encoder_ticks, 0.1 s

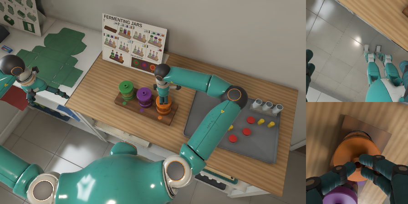R joints 104 75 -88 112 -75 81 65, 421 -232 154, -1 0 -100, -99 13 1, 5, tips 0 -10 142, 12 11 145, -12 13 145. L joints 113 80 -69 102 -63 108 -38, 397 273 340, 0 0 -100, 0 -100 0, 126, tips 0 75 145, 12 -74 147, -12 -74 147. Torso joints 480. Base. Camera -73 -181 1088, 46 1 -89, -11 -99 -7
3232,2897,1047,3326,1193,2968,2784,5,0,-10,142,12,11,145,-12,13,145,3329,2961,1265,3207,1335,3282,1617,126,0,75,145,12,-74,147,-12,-74,147,480,0,0,2048

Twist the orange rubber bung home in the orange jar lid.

3237,2899,1037,3326,1193,2963,3041,0,0,-8,142,12,10,145,-12,10,144,3330,2961,1265,3206,1334,3282,1618,126,0,75,145,12,-74,147,-12,-74,147,480,0,0,2048
